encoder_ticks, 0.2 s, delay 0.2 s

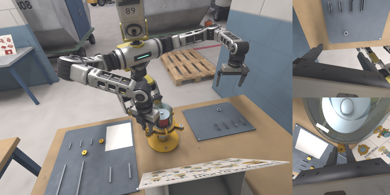R joints 121 37 -126 97 -67 72 111, 467 -192 162, 0 0 -100, 89 46 0, 25. L joints 111 60 -109 91 -79 89 -9, 466 347 178, 0 0 -100, -62 -79 0, 110. Torso joints 369. Base. Camera 850 -358 676, -71 33 -63, 49 87 -10
3419,2466,614,3148,1285,2868,3315,25,3313,2732,805,3086,1144,3063,1948,110,369,0,0,2048

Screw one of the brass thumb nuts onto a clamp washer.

3430,2460,594,3148,1295,2854,3820,0,3312,2731,805,3086,1144,3063,1948,110,369,0,0,2048
